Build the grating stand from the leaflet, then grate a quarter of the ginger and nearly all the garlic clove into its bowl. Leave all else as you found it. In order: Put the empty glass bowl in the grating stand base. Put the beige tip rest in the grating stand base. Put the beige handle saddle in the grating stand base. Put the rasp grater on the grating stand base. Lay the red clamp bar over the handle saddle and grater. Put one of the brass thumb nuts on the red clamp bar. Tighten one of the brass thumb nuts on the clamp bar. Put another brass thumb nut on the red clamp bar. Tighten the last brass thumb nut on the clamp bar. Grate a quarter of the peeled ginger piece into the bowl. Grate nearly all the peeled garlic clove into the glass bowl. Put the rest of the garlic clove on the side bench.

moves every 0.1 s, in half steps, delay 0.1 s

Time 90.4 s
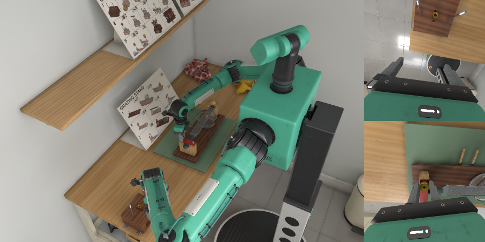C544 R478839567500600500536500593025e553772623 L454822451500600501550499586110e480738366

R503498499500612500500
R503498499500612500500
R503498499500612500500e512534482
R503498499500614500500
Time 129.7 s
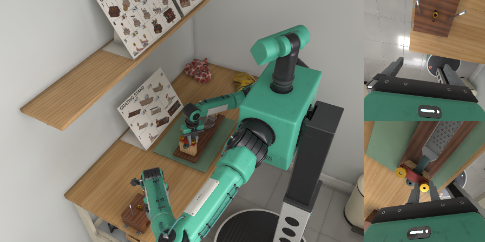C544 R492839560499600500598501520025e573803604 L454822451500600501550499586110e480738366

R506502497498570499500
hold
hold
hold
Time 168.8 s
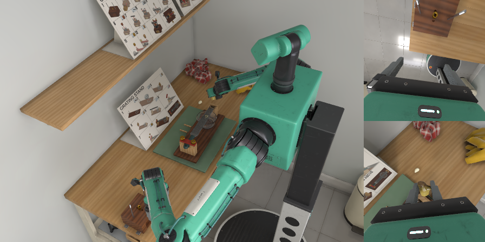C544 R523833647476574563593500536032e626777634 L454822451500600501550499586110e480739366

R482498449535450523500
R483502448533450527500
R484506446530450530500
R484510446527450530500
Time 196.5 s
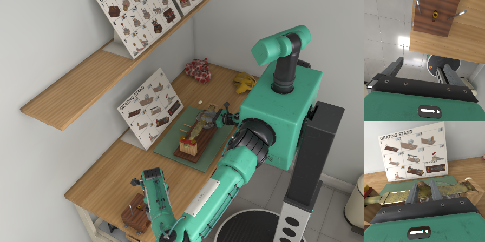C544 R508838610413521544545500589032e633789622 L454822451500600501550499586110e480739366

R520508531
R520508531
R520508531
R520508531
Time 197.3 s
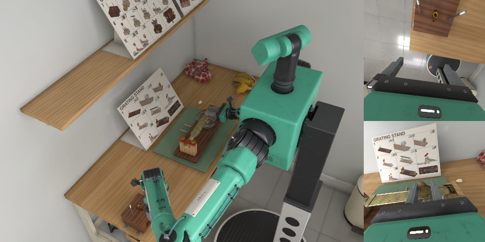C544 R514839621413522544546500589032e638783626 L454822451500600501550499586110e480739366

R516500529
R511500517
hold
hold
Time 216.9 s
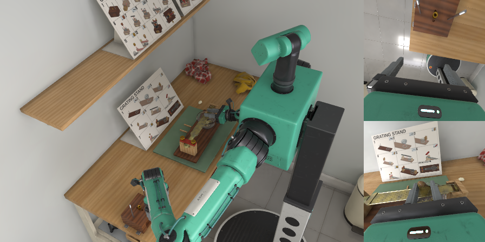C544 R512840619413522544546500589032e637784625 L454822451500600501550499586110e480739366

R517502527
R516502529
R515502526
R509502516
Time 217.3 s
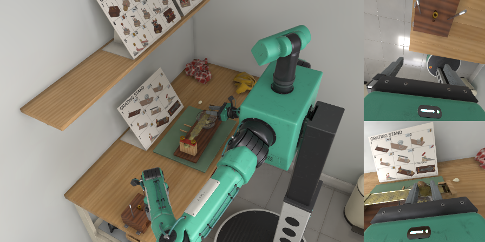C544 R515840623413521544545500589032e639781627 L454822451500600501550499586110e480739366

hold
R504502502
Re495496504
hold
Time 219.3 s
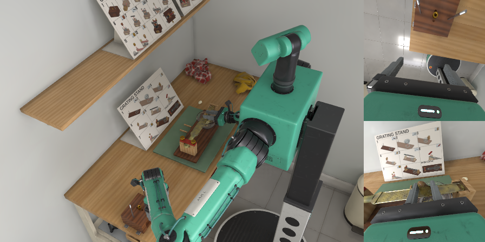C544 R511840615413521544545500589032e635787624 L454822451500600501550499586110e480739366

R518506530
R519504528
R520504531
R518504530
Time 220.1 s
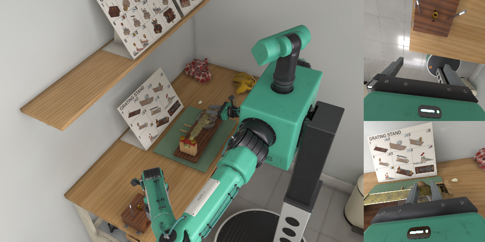C544 R516839625413522545546500589032e639779628 L454822451500600501550499586110e480739366

R471492439
R464498424
R464502428
R477510454e474534481
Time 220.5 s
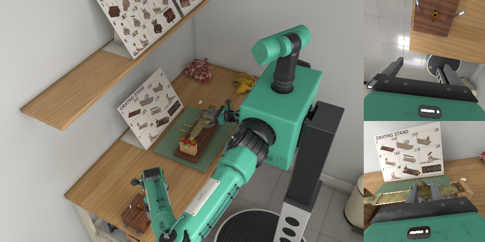C544 R510838613413522545546500589032e636786625 L454822451500600501550499586110e480739366

R494516486
R508510511
R515506522
R519506528
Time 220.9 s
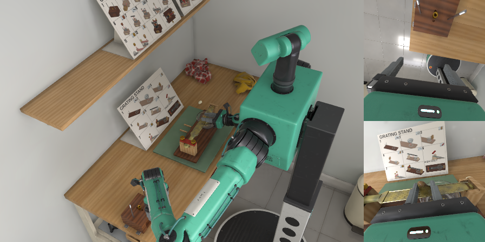C544 R508840610413521544545500589032e633790622 L454822451500600501550499586110e480739366

R518506530
R518506530
R518506530
R519506533
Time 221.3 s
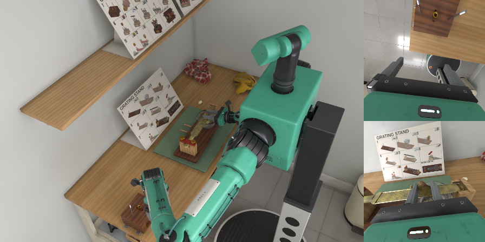C544 R510840614413521544545500589032e635787624 L454822451500600501550499586110e480739366

R518506530
R519506528
R520506531
R520506531
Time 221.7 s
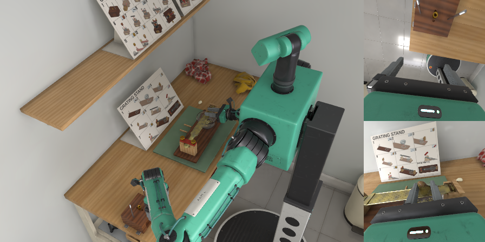C544 R513840620413521544545500589032e637783626 L454822451500600501550499586110e480739366

R519504528
R513496518e503482511
R504490505e497488510
R487488473e488510496
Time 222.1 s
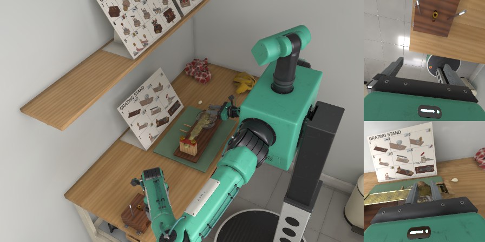C544 R516839625413522545546500589032e639780628 L454822451500600501550499586110e480739366

R471492439e478536481
R462496423e468552471
R465502426e466552470
R479508455
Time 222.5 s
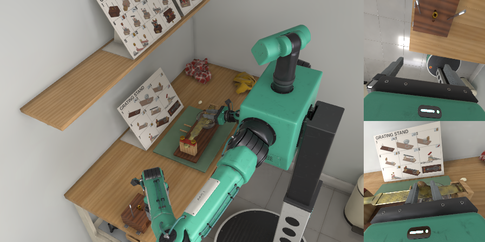C544 R511838615413522545546500589032e635785625 L454822451500600501550499586110e480739366

R494514486
R508512511
R514506521
R519506528
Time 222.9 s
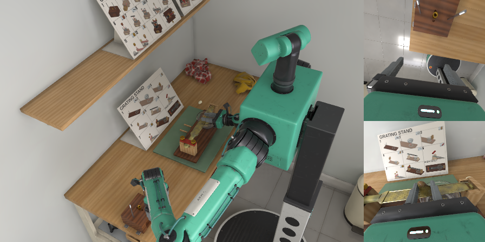C544 R508840610413521544545500589032e633790622 L454822451500600501550499586110e480739366

R518506530
R517506532
R519506533
R520506531
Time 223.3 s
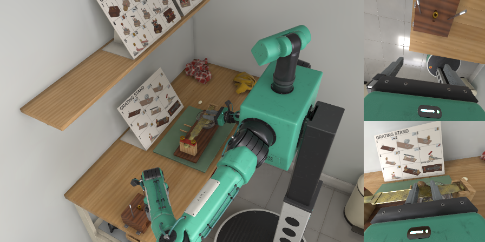C544 R510840615413521544545500589032e635787624 L454822451500600501550499586110e480739366

R519506528
R519506528
R520506531
R520506531e507480513
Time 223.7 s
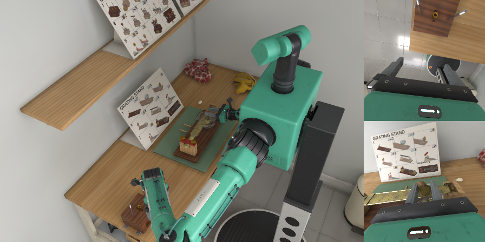C544 R513840621413521544545500589032e637783626 L454822451500600501550499586110e480739366

R519506528e505480512
R515506519
R509506509
hold
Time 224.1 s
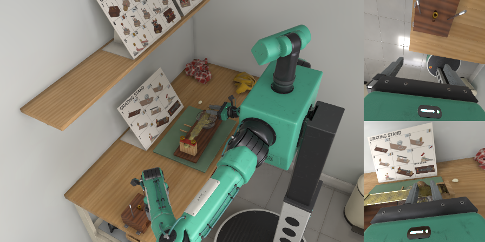C544 R515840625413521544545500589032e639780628 L454822451500600501550499586110e480739366

hold
hold
hold
hold
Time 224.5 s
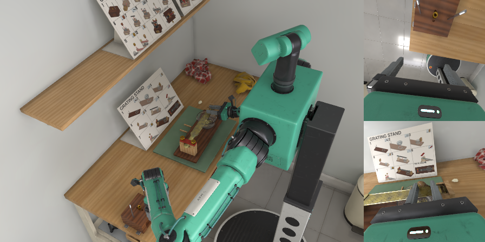C544 R516840625413521544545500589032e639780628 L454822451500600501550499586110e480739366

R505496503
R502490496
R487488470
R471492439
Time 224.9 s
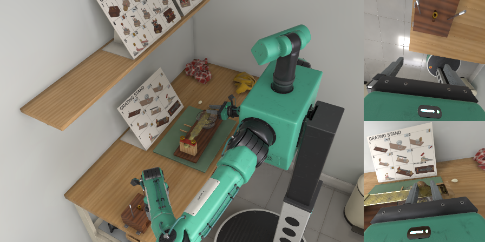C544 R515839624413522545546500589032e639779628 L454822452500600501550499586110e480739366

R464498424
R465502426e464550474
R480510453
R494514486
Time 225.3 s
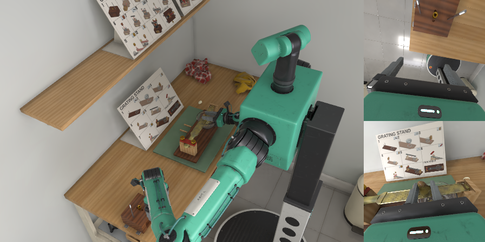C544 R508839609413522545546500589032e634788623 L454822451500600501550499586110e480739366

R508510511
R514508521
R518508530
R520508531
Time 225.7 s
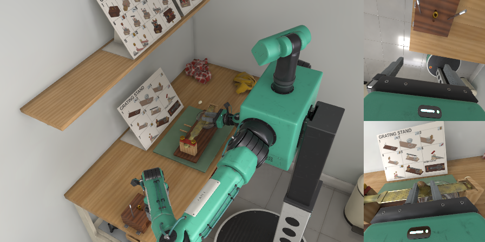C544 R509840611413521544545500589032e633789622 L454822451500600501550499586110e480739366

R519508533
R519506533
R520506531
R519506528
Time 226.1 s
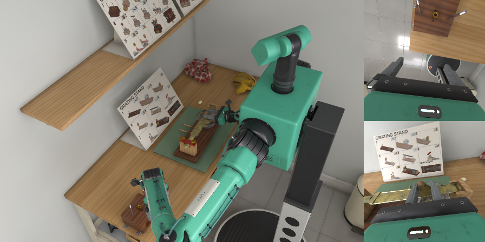C544 R511840617413521544545500589032e636786625 L454822451500600501550499586110e480739366

R520506531
R520506531
R518506530
R519506528e505480512
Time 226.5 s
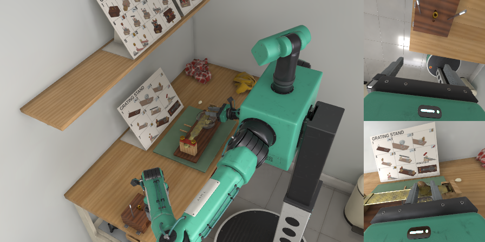C544 R514840621413521544545500589032e638782626 L454822451500600501550499586110e480739366

R514498521
R506490506
R487488473
R471492439
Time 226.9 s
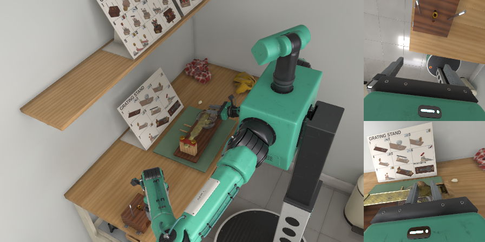C544 R516839625413522545546500589032e639779628 L454822452500600501550499586110e480739366

R462498423
R465502426e464550474
R479510455
R494514486
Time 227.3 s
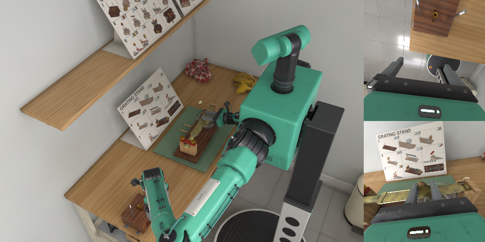C544 R508839609413522545546500589032e634788623 L454822451500600501550499586110e480739366

R508510511
R514508521
R519508528
R520508531
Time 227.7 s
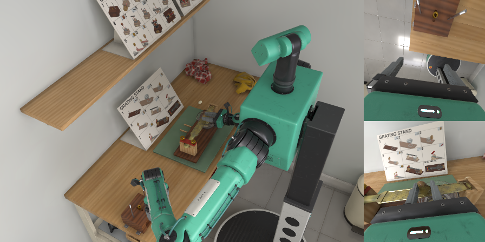C544 R509840611413521544545500589032e633789623 L454822451500600501550499586110e480739366

R519508533
R519508533
R519508533
R520508531
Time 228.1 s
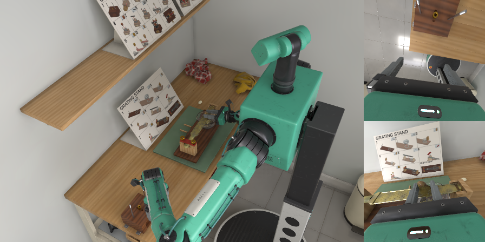C544 R511840617413521544545500589032e636786625 L454822451500600501550499586110e480739366

R521508529
R520508531
R520508531
R518506530e504478514
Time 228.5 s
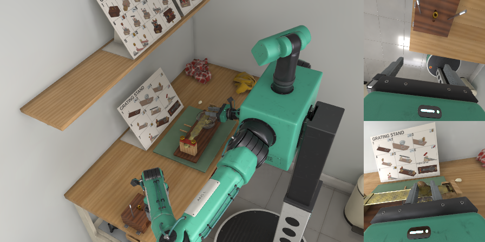C544 R514840621413521544545500589032e638782626 L454822451500600501550499586110e480739366

R514498521
R506490506
R488488471
R471492439
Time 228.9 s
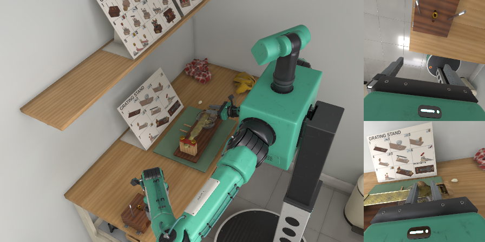C544 R515839624413522545546500589032e639779628 L454822452500600501550499586110e480739366

R464498424
R465502426
R477510454e474534481
R494514486
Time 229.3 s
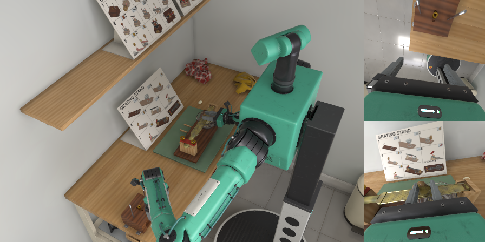C544 R509839611413522545546500589032e634788623 L454822451500600501550499586110e480739366

R508510511
R515508522498500499500
R518508530
R519508533
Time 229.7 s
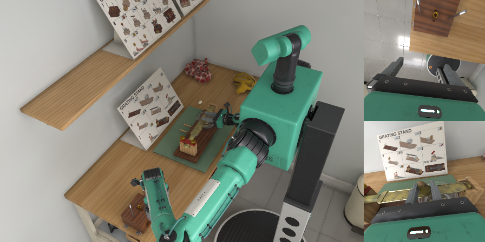C544 R509840611413521544545500589032e633789623 L454822451500600501550499586110e480739366

R519508533
R520508531
R520508531
R520508531
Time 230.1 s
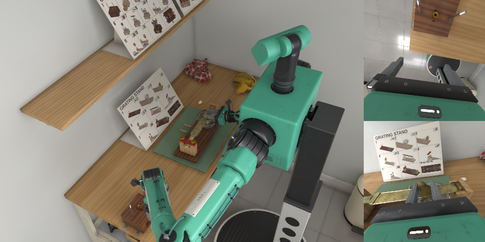C544 R511840616413521544545500589032e636786625 L454822451500600501550499586110e480739366

R520508531
R520508531
R520508531
R521508529
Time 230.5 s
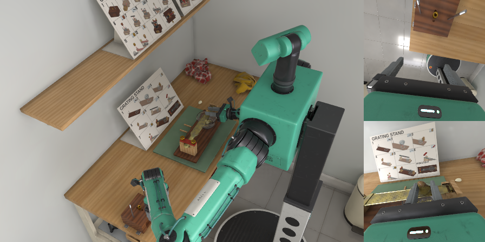C544 R514840622413521544545500589032e638782626 L454822451500600501550499586110e480739366

R514508521
hold
R506508506
hold
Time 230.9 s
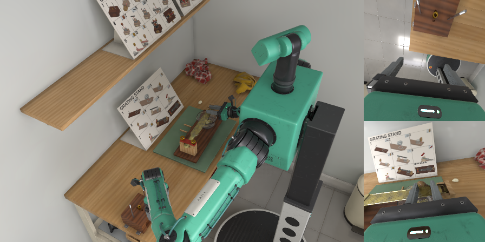C544 R515840625413521544545500589032e639780627 L454822451500600501550499586110e480739366

hold
hold
R506496506e498490508
R504488500e497488510
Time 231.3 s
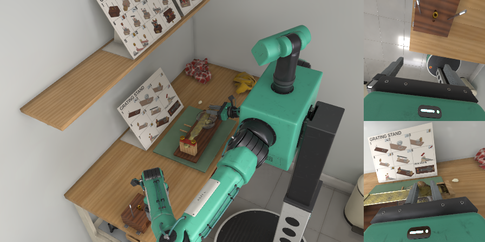C544 R515840625413521544546500589032e639780627 L454822451500600501550499586110e480739366

R488486471
R473492440
R464498424
R465502426
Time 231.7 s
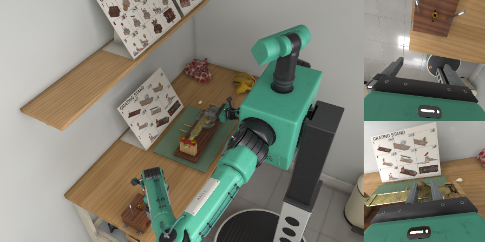C544 R512838617413522545546500589032e637782627 L454822452500600501550499586110e480739366

R478510452e475534480
R494516486
R508512511
R515508522
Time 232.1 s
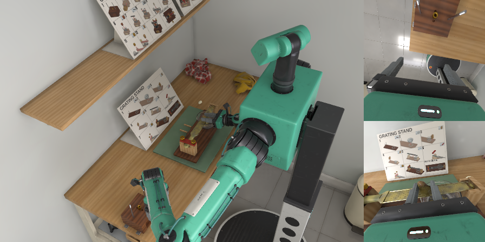C544 R508840609413521545546500589032e633790622 L454822451500600501550499586110e480739366

R518508530
R518508530
R520508531
R519508533
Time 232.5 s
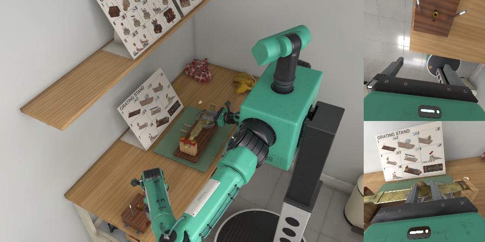C544 R510840614413521544545500589032e635787624 L454822451500600501550499586110e480739366

R517500532
R518500526
R518500526
R515500526
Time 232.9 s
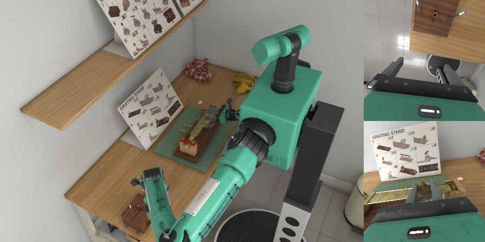C544 R513841619413522544546500589032e637784625 L454822451500600501550499586110e480739366

R515500526e505482512
R515498526e504480514
R509490516
R503482499
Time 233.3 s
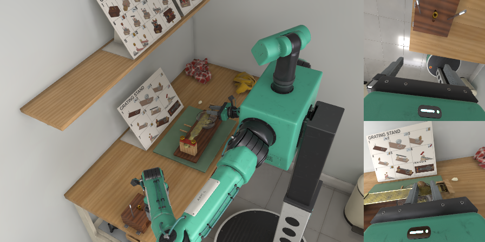C544 R516841625413522545546500589032e639780628 L454822451500600501550499586110e480739366

R486482467
R470492438
R462498423
R465502426e465550472
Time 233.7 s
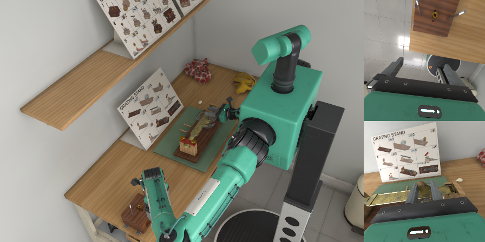C544 R512838617413522545546500589032e637782626 L454822451500600501550499586110e480739366

R479510455
R493516487
R508514511
R514504521
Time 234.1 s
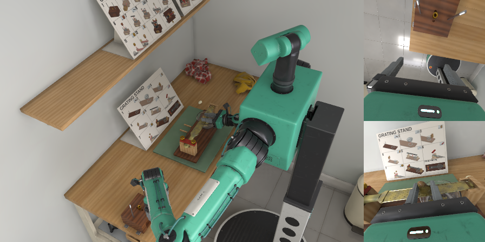C544 R508840609413522545546500589032e633790622 L454822451500600501550499586110e480739366

R516502525
R517502527
R516502529
R516502529
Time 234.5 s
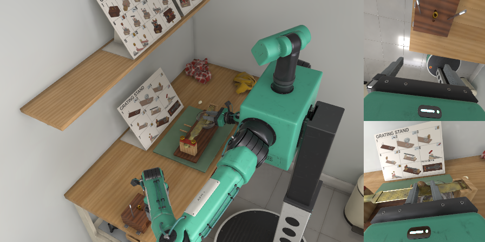C544 R510840614413522544546500589032e635787624 L454822451500600501550499586110e480739366

R517500527
R518500526
R515500526
R515500526e505482512
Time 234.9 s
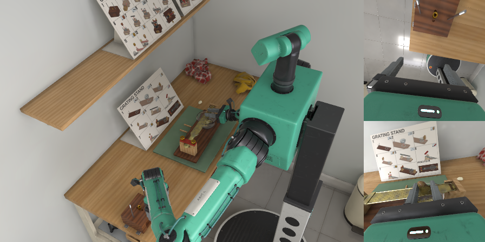C544 R513841620413522544546500589032e637784625 L454822451500600501550499586110e480739366

R515500526e504480514
R515500526
R510490515
R503482499
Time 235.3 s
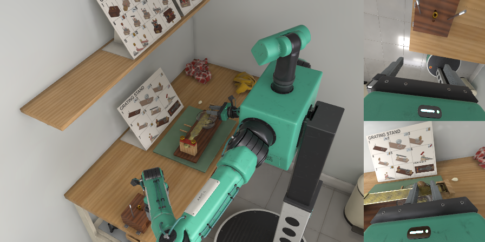C544 R516841625413522545546500589032e639780628 L454822451500600501550499586110e480739366

R485484469
R470492438
R462498423
R463502426e465550472
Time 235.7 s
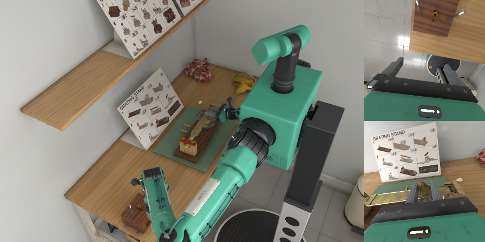C544 R512838617413522545546500589032e637782626 L454822451500600501550499586110e480739366

R479510455
R494516486
R508512511
R514502521
